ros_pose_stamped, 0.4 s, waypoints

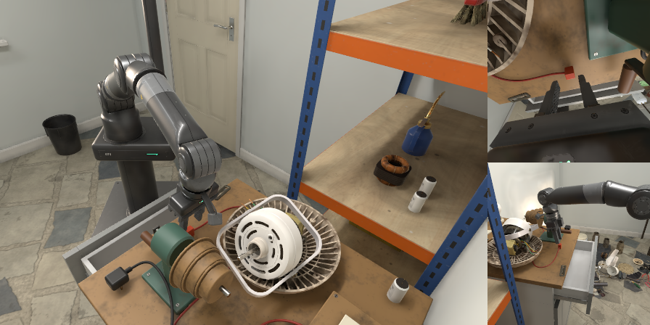R 681 346 952, -16 -16 -97, 72 -70 0, 38. Camera 1216 430 1533, -80 6 -60, 5 100 4
pose: {position: {x: 0.6805, y: 0.3459, z: 0.9525}, orientation: {x: 0.916, y: 0.386, z: -0.104, w: 0.043}}
gripper: {position: 0.0380}

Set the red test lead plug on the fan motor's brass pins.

pose: {position: {x: 0.6860, y: 0.3468, z: 0.9183}, orientation: {x: 0.917, y: 0.382, z: -0.104, w: 0.042}}
